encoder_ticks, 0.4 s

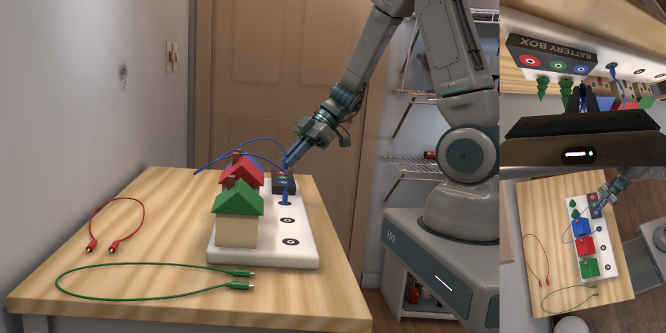R joints 52 17 -14 133 72 51 -139, 361 -277 113, 67 19 -72, -27 96 0, 11. Torso joints 501. Base. Camera 608 735 352, -14 -96 -24, -99 13 5
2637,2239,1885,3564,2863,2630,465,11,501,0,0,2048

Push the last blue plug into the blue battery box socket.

2622,2265,1862,3570,2901,2641,424,0,502,0,0,2048
